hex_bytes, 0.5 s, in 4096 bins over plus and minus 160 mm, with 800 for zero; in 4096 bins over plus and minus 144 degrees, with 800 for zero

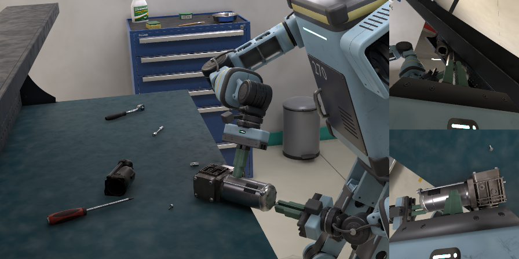R 80 612 1331, -26 90 -35, -82 -2 57, 0. L 188 697 1294, -81 -1 59, -55 36 -76, 7. Base. Camera 697, -2 34 94, 100 5 0

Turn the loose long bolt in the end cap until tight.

800800800800800800FFF7EE7E07FA8087F05BFCDC800800800
